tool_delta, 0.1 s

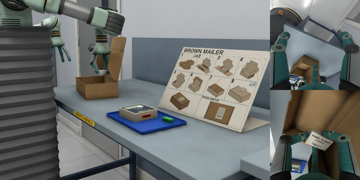R -172 192 1454, 1 100 0, 93 0 36, 45, tips 0 -28 145, 28 15 146, -27 15 146. L -481 166 1772, 12 99 -7, -1 8 100, 142, tips 0 82 147, 71 -41 147, -72 -41 146. Base. Camera 1125, 0 20 98, 100 0 0

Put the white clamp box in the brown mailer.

R509493523500500499485t500501499i483498495m517498495 L500500500500500500500t500500500i500500500m500500500 B500500500
